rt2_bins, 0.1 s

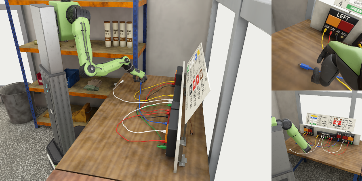R 427 -324 28, 20 16 -97, 71 -71 3, 7, tips 17 31 107, 18 63 108, 6 43 74, -10 40 66. Base. Camera -480 -1535 697, 52 73 -44, 81 -58 0

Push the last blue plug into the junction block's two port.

0 129 128 126 128 128 128 237 128 128 128 128 128 128 128 128 128 128 128 128 128 128 128
